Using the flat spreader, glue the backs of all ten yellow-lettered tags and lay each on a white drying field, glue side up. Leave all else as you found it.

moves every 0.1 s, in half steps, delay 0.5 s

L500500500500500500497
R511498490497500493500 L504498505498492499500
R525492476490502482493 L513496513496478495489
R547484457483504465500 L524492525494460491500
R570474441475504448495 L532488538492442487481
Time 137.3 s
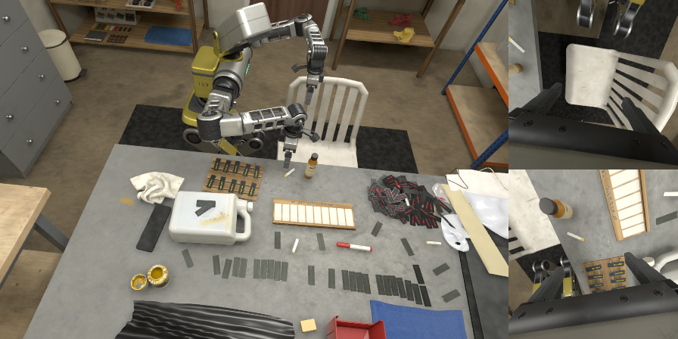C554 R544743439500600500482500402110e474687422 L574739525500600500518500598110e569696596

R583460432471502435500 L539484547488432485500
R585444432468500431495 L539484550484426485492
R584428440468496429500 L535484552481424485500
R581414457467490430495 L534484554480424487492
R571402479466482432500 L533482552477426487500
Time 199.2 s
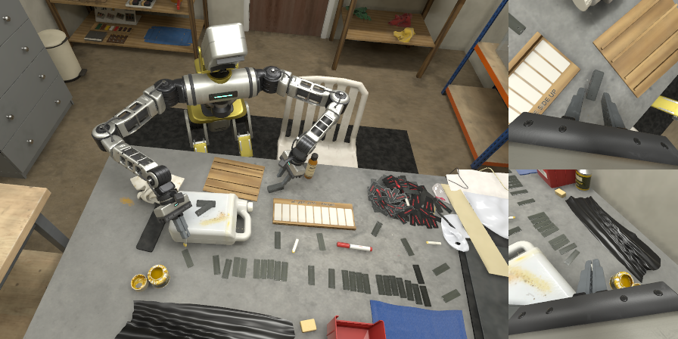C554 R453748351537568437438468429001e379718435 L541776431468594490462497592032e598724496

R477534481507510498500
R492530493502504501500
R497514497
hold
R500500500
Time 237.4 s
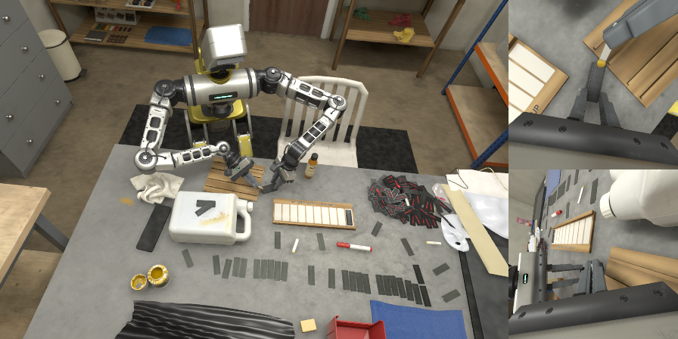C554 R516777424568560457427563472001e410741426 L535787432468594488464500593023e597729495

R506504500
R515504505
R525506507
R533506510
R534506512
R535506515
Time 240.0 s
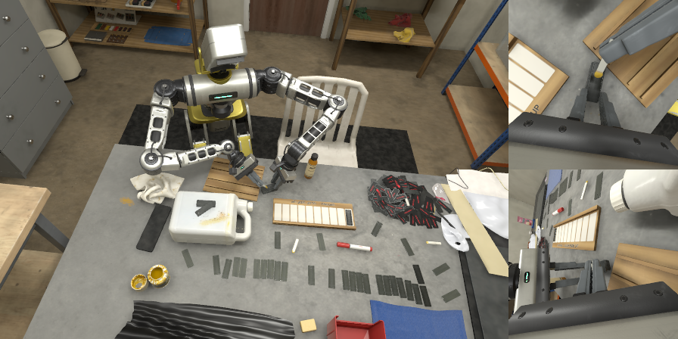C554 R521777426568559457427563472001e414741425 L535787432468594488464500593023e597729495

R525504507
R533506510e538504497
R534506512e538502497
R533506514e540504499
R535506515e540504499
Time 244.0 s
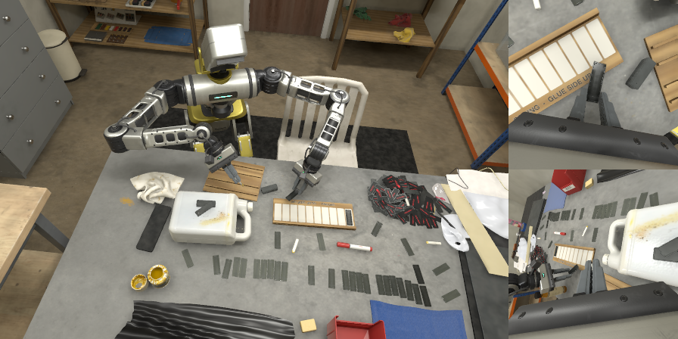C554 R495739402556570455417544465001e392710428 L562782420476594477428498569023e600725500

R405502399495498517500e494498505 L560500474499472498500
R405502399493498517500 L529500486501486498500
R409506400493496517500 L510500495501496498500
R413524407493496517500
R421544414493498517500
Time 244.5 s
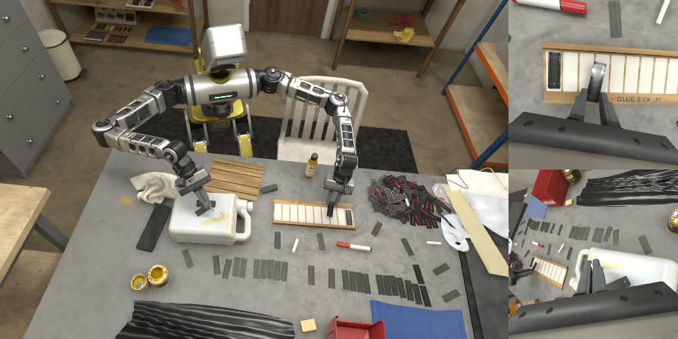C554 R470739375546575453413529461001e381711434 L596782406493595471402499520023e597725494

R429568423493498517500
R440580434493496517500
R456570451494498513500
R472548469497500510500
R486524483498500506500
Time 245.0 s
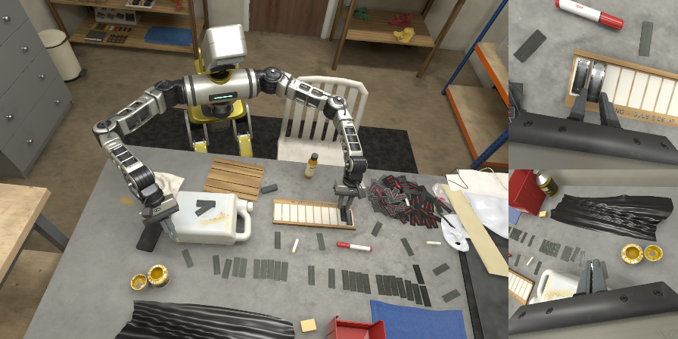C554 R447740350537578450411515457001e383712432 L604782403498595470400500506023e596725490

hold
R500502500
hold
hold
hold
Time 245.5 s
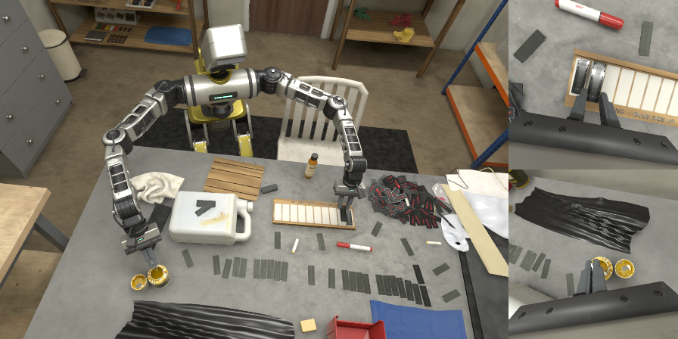C554 R430758332528580448411501454001e390719428 L604782403498595470400500507023e596725490

R500514500e498496499 L500514500
R501532498e502508501 L500528500
R501548498e502520499 L500532500
R502558501 L500524500
R502550501 L500514500
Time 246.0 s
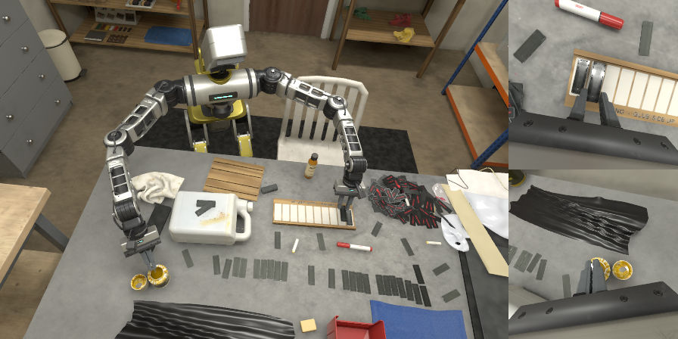C554 R429759331527580447411500454001e390720428 L604782403498595470400500507023e596725490

R501538498 L500504500500500500510
R501520498 L500500500500500500507
hold
R502500501500498500500
R499500502
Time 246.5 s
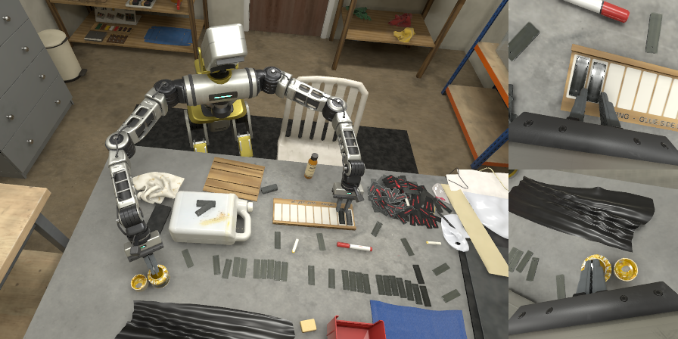C554 R430771331527581447411500454001e391723428 L604789403498595470400500507023e595727490

R499498502
L498496499
L495482503500502500500
R500498500 L488468507500506500500
R500496500 L464472514500516500500
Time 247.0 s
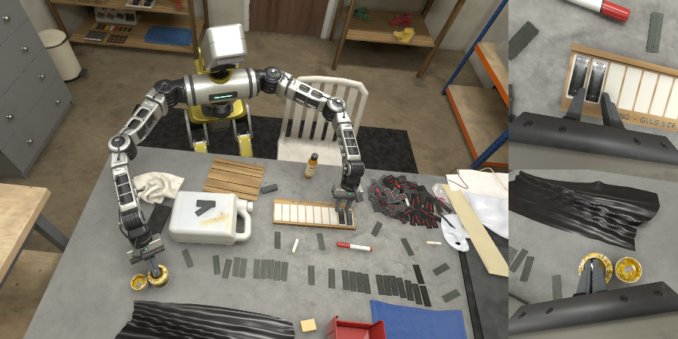C554 R430774331527580447411500454001e391725428 L604789403498595470400500507030e595728490

L436486525499528502500
R500498500 L407492539499544502500
R500496500 L383494549499554502500
L374494552498560501500e510494524
L371494554497562503500e507496519
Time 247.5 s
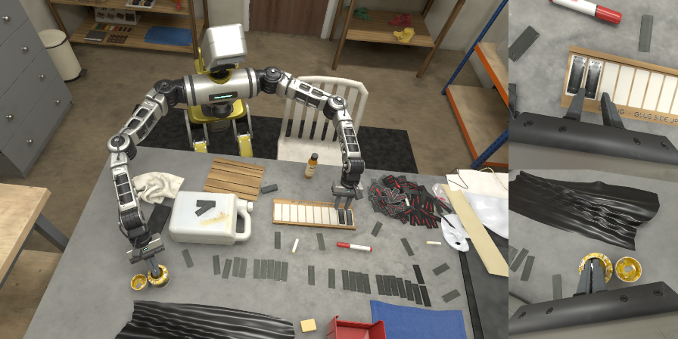C554 R430774331527580447411500454001e391725428 L602784404497595470401500510030e596726491

R500498500 L371492556499562504500e501498502
L371492556499562504500
R500496500 L376492553499560502500
L385494551499556502503
R501498498 L411496540499544502500
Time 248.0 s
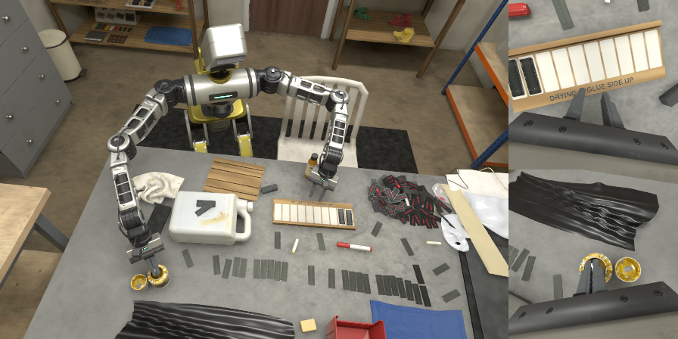C554 R430773331527580447411500454001e391725428 L577782414485595473413500549030e599725499

R500498500 L440498526499528502500
R500498500 L469498512499514502500
R500498500
L500500500
hold
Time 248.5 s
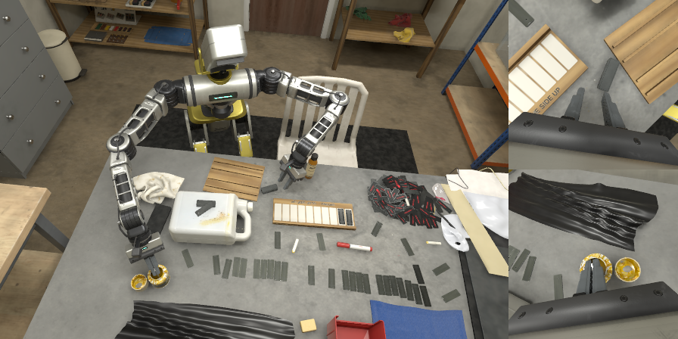C554 R430772331527580447411500454001e391725428 L541780429470594485456500590033e599726497

L500500500
hold
hold
hold
R500498500
hold
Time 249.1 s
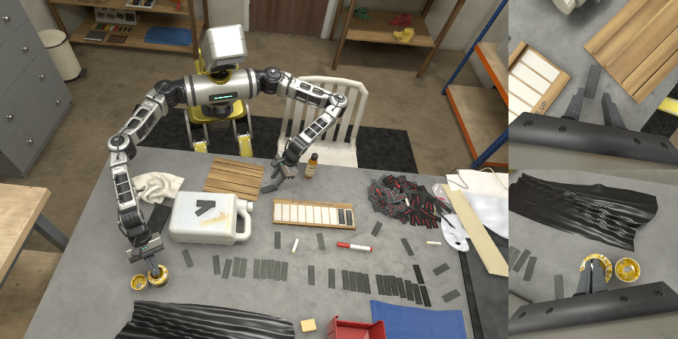C554 R430772331527580447411500454001e391725428 L535780432468594488464500593033e598726495

R500496500
hold
R498498499
R498498499
R500494500
R500476500
R501454502
R508430509501502498500e489462503
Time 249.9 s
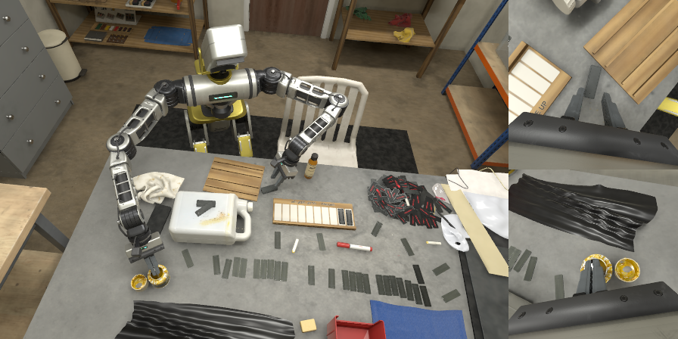C554 R430771331527580447411500454001e391724428 L535780432468594488464500593033e598726495

R518414518501502496500
R535416537502502492500
R554428558505502489500
R570440575506502485500
R581452587505502483500
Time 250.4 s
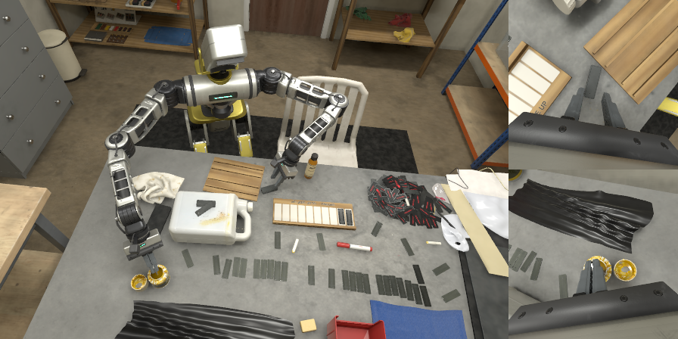C554 R430766331528580447411500454001e391722428 L535780432468594488464500593033e598726495

R589472595505502483500e474488517
R592490598507502483500e481490513
R594500599507504483500
R593502601507504483500
R593500601507502483500
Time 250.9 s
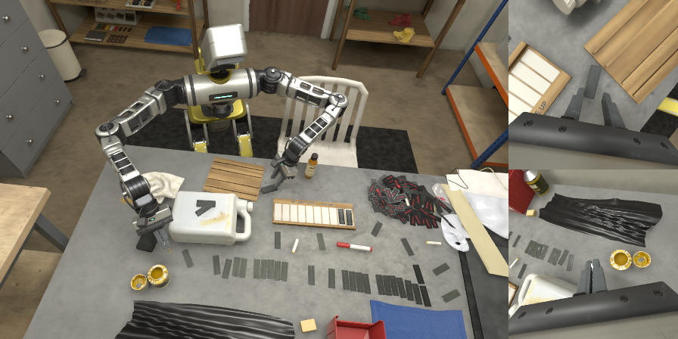C554 R443744346534579449411510456001e384713432 L535780432468594488464500593033e598726495

R592500598507502483500
R592500598507502483500e525496485
R592500598507502483500e535488481
R589502595507502483500
R582508591507502483500
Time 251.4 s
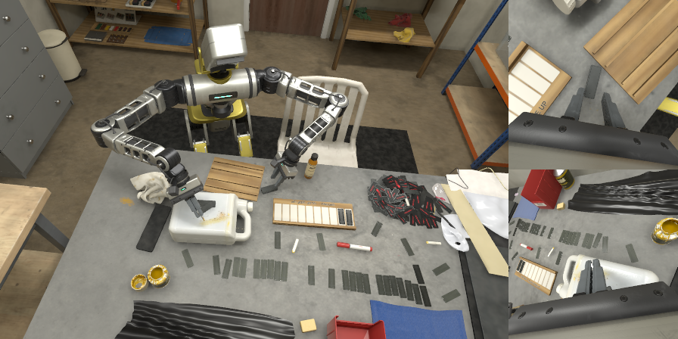C554 R468741373544575451412526460001e381712434 L535780432468594488464500593033e598726495

R574526580506504485500
R565548569506504485500
R554576558506502485500
R544594549505502485500e536572490
R541602544505502485500e533578495
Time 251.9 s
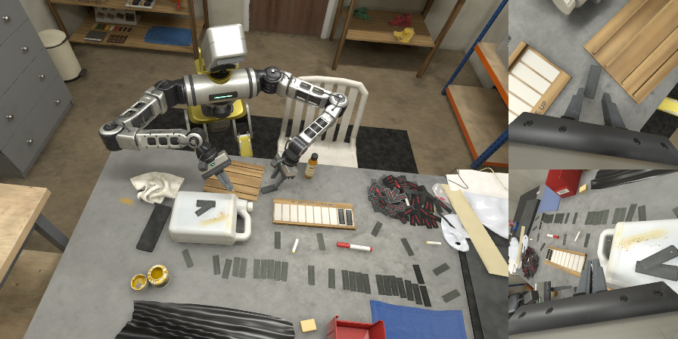C554 R490741397553571454416540464001e389710429 L535780432468594488464500593033e598726495

R537600542505502485500e530584503
R528580531503502488500e523572507
R518552522502502492500
R509526511
R501508502501500498500
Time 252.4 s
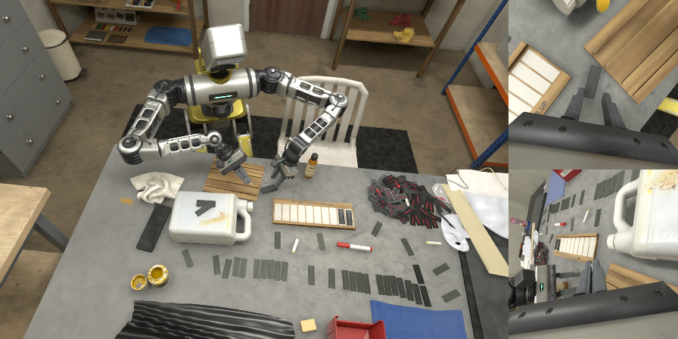C554 R508760416562565456422554469001e402722424 L535780432468594488464500593033e598726495

hold
hold
hold
hold
R508500500 L501516496500504500500
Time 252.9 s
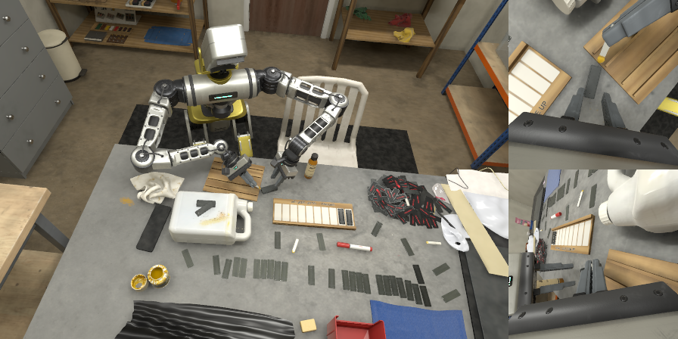C554 R514775423567561457426561472001e408738425 L535780432468594488464500593033e598726495

R520502504500502500500 L504530495500506500500
R533504510500504500500 L503534497502504501500
R540502512 L501526498
R544504513499502502500e555504498 L500518500
R544506513500502500500e554504499 L500510500
R536508511500502500500 L500504500
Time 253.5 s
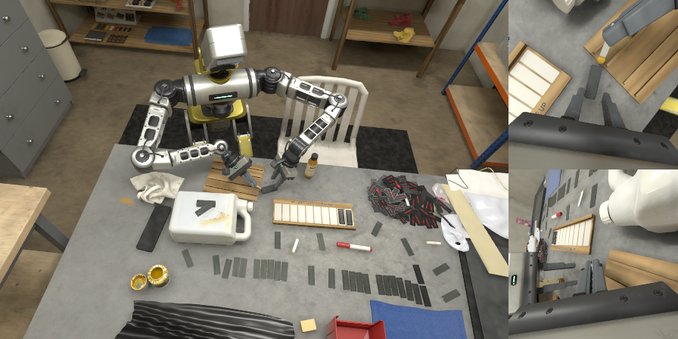C554 R515775423567560457426562472001e408738425 L535782431468594488466500594033e598726494

R526510510 L500500500500500500467
R521508508
R519506508 L500500500
R519506506
R517506507
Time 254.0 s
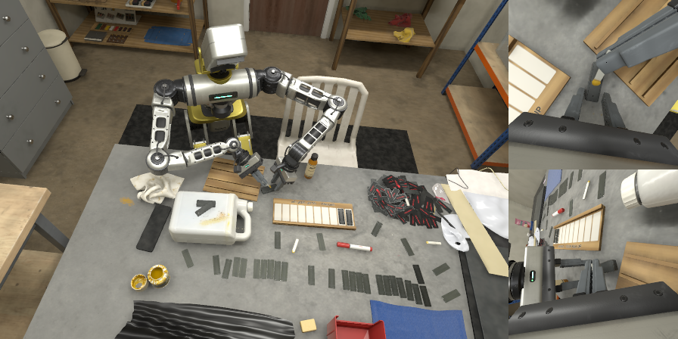C554 R525776426566561455426561474001e421741425 L535787431467594489467499594033e597729494

R503506503
R487508496
R473508492e472494496
R466506488
R464506487
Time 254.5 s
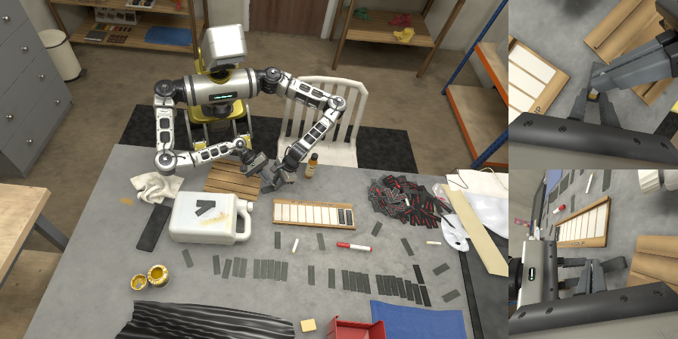C554 R531778428565561455425561474001e428743426 L535787431468594489467499594023e597729494

R462506487 L500502500
R462506487
R465506485
R465506485
R464506487e471486500
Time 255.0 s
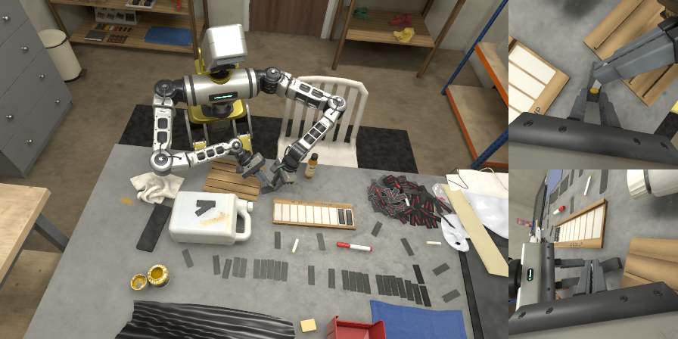C554 R527778427567560455427563474001e424743425 L535787431467594489467499594023e597729494

R470506489
R478506491
R495506496
R510506501
R524506505
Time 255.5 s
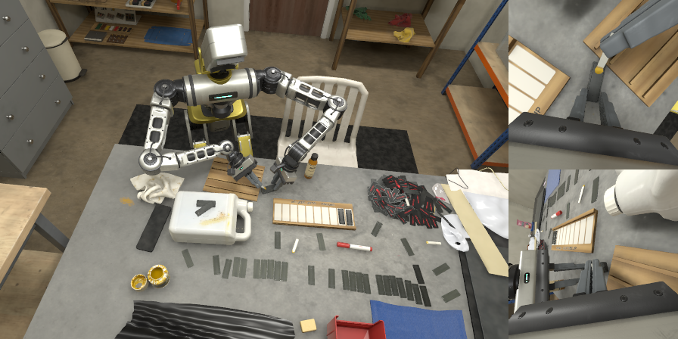C554 R519778424567560456427563474001e414742426 L535787431467594489467499594023e597729494

R533508510 L500502500
R534508512
R534508512
R535508515e538502499
R536508513
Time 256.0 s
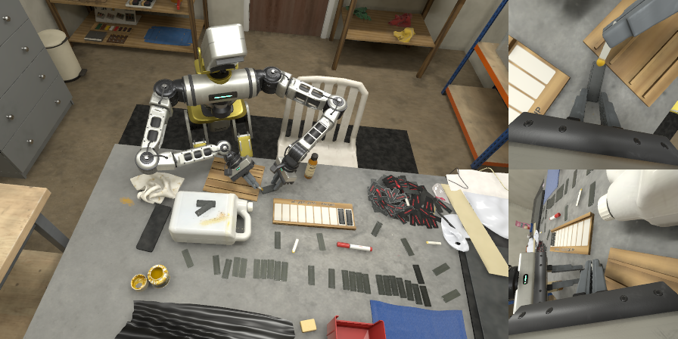C554 R516778423566560455426562474001e411741426 L535787431467594489467499594023e597729494

R536508513
R534508512
R530508511
R522508509
R505508504 L500502500500500500500
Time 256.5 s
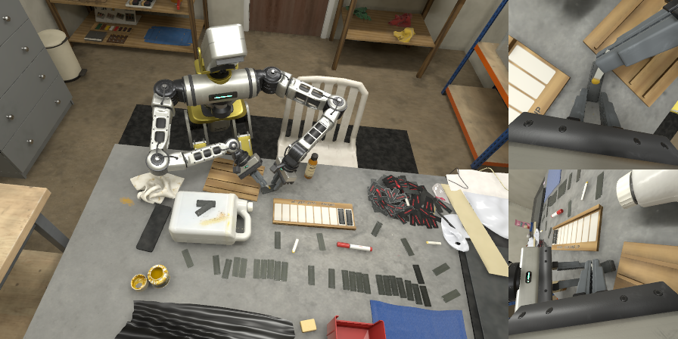C554 R525778426565560454425561474001e421742425 L535787431467594489467499594023e597729494

R486508498
R473508492e472494496
R466506488e466492496
R462506487e465494498
R462506487e465492498
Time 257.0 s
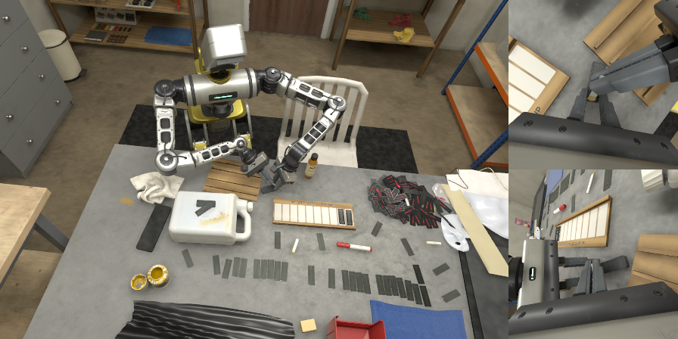C554 R532778428565560454425561474001e429743426 L535787431468594489467499594023e597729494

R464506487e467492499
R464506487e467492499
R465506485e471490500
R467506486
R470506487
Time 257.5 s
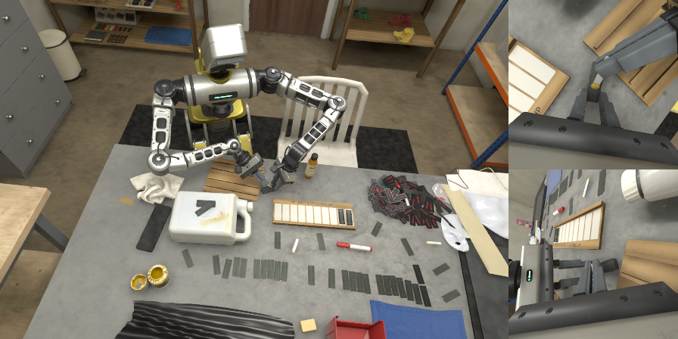C554 R525778426567559455427563474001e422743425 L535787431468594489467500594023e597729494

R478506491
hold
hold
hold
R502506501
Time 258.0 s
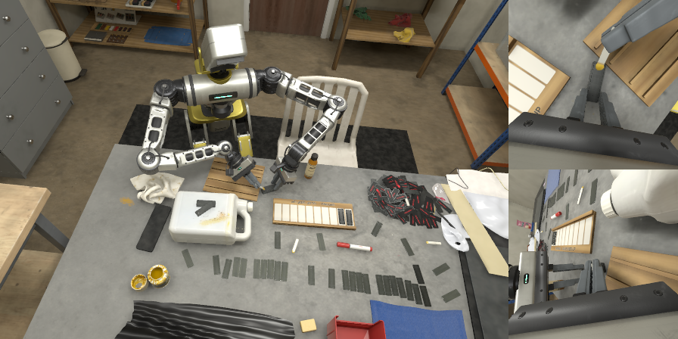C554 R517778424567559456427563474001e413741425 L535787431468594489467500594023e597729494

R512506503
R523506507
R533506510
R534506512
R534506512e538502499
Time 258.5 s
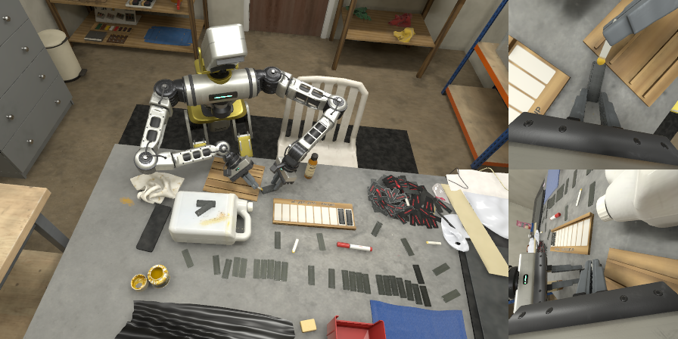C554 R516778423567560455427563474001e410741426 L535787431468594489467500594023e597729494

R534508512e538500499
R534508512
R536508513
R534508512
R530508511
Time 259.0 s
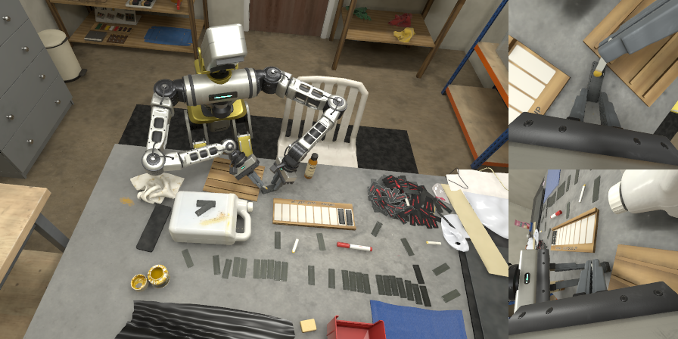C554 R521778425566560455425561474001e417742425 L535787431468594489467500594023e597729494

R521508508
R505508504
R488506497
R475506493
R465506490e466492496
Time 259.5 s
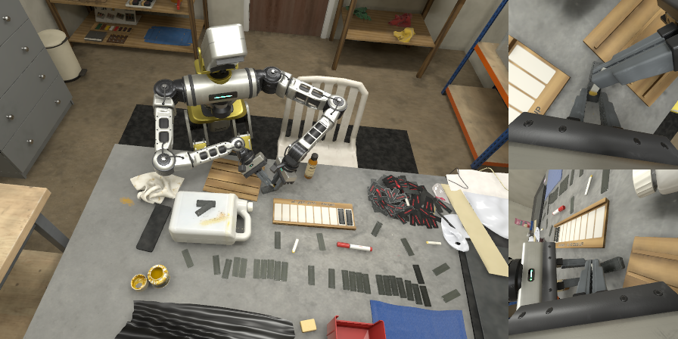C554 R529778428565560454425561474001e426743426 L535787431468594489467500594023e597729494

R464506487e466490496
R464506487e466490496
R463506485
R463506485
R465506485
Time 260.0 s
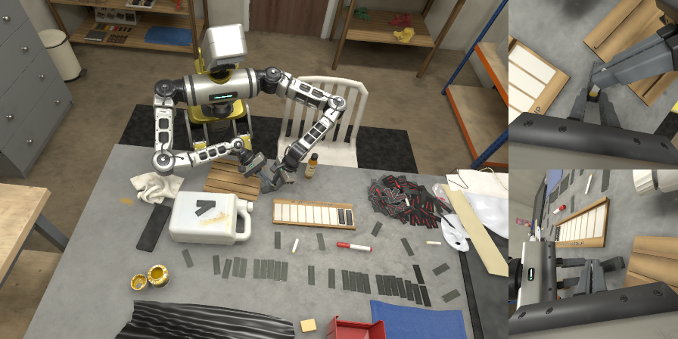C554 R529778428567560455426562474001e426743426 L535787431468594489467500594023e597729494

R466506488
R470506489
R478506491
R495506496
R510506501
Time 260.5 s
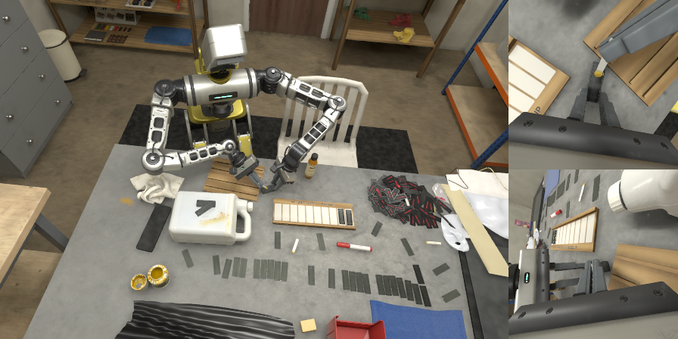C554 R520778425566560455426562474002e417741425 L535787431468594489467500594023e597729494

R524506505
R531506509e538500497
R534508512e538500497
R534508512
R536508513
